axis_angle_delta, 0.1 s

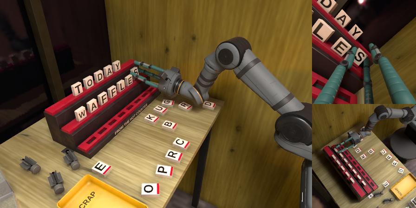R 858 -126 139, 99 0 15, -15 -1 99, 43. Base. Camera 323 637 571, 41 -72 -55, -87 -50 0

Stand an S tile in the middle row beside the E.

position: -0.2 0.0 -0.9; rotation: 0.78 0.61 -0.12 0.1; gripper: 4.1
base: 0.0 0.0 0.0
